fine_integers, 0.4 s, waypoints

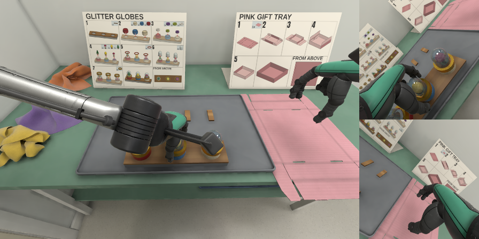R 453 -310 173, 0 0 -100, 100 5 0, 69, tips 15 5 124, 24 89 125, 6 89 126, -10 40 66, -22 40 59. L 407 10 70, 0 0 -100, -95 32 0, 69, tips 15 -4 124, 24 -89 126, 6 -89 125, -10 -40 66, -21 -39 59. Base. Head 0 35. Camera 179 0 417, 68 0 -74, 0 -100 0
45270,-31010,17266,21599,22767,0,6903,1460,469,12446,2417,8875,12542,639,8870,12563,-967,4040,6588,-2159,3961,5902,40712,957,6966,-18377,25463,-54,6946,1533,-437,12442,2375,-8895,12577,618,-8871,12524,-1008,-4012,6597,-2147,-3863,5900,0,0,0,-20,6120

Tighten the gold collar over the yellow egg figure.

45286,-31048,17239,21603,22774,9,6924,1494,434,12431,2416,8878,12544,641,8852,12561,-970,3983,6628,-2143,3960,5906,40712,916,6989,-27715,14703,4,6989,1525,-426,12441,2374,-8878,12578,617,-8889,12526,-1014,-4009,6599,-2113,-3835,5851,2,-16,1,-43,6135
